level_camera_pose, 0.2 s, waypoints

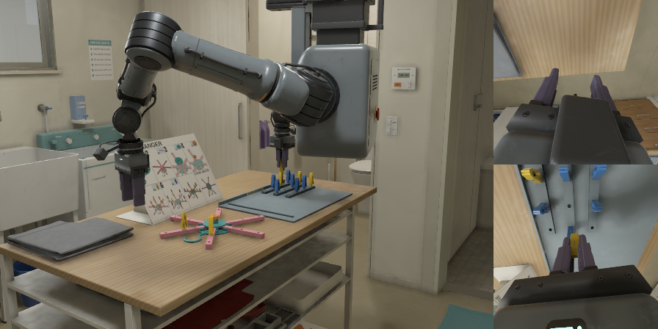R 142 403 2002, 0 100 0, 87 0 -50, 14. L -302 336 1242, 1 100 0, 62 0 -78, 59. Base. Camera 542, 0 20 98, 100 1 0
R536601750500600500587500450014 L425584560501600500562500422059 B500500500

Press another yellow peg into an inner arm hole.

R532600738500600500594500465000
